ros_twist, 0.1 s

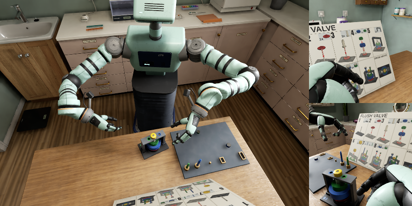R 557 -141 161, -45 59 -67, 80 60 0, 21, tips 13 16 105, 13 63 105, 5 36 62. L 616 105 205, 7 -71 -70, -100 -10 0, 45, tips 12 -3 106, 17 -78 107, 4 -43 88. Base. Camera 939 42 772, -64 -3 -77, -6 100 1

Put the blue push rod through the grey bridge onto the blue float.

right_twist: {linear: {x: 0.000, y: 0.000, z: 0.000}, angular: {x: 0.00, y: 0.00, z: 0.00}}
right_gripper: {position: 0.021}
right_thumb: {thumb_x: 0.000, thumb_y: 0.000, thumb_z: 0.000}
right_index: {index_x: 0.000, index_y: 0.000, index_z: 0.000}
right_middle: {middle_x: 0.000, middle_y: 0.000, middle_z: 0.000}
left_twist: {linear: {x: 0.000, y: 0.000, z: 0.000}, angular: {x: 0.00, y: 0.00, z: 0.00}}
left_gripper: {position: 0.060}
left_thumb: {thumb_x: 0.000, thumb_y: 0.000, thumb_z: 0.000}
left_index: {index_x: 0.000, index_y: 0.000, index_z: 0.000}
left_middle: {middle_x: 0.000, middle_y: 0.000, middle_z: 0.000}
cmd_vel: {linear: {x: 0.000, y: 0.000}, angular: {z: 0.00}}
